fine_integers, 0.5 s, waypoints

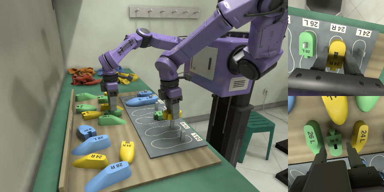R 582 -28 888, 0 0 -100, 1 -100 0, 54. L 366 170 910, -17 0 -99, 2 100 0, 41. Base. Camera 683 731 1249, -30 -87 -38, -95 32 1
58210,-2777,88810,31411,169,-19,5389,36629,16989,91024,-296,-29742,-39,4072,0,0,0

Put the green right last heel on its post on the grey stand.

58088,-2582,87656,31436,306,105,5389,36633,17003,89963,-347,-29648,0,3076,-1,0,0
